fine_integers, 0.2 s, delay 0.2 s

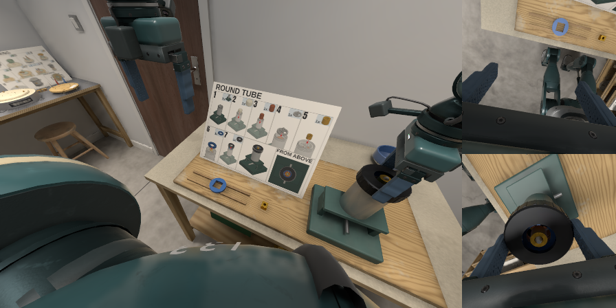R 424 -167 1013, 0 0 -100, 97 -22 0, 86. L 304 284 1150, 0 0 -100, 0 -100 0, 110. Base. Camera 103 37 1283, 64 32 -69, 45 -89 0
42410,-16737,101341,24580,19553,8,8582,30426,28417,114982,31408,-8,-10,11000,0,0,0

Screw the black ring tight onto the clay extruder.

42437,-16729,101460,26155,17407,-102,10359,30421,28403,114987,31409,-11,-3,11000,-11,-25,-1
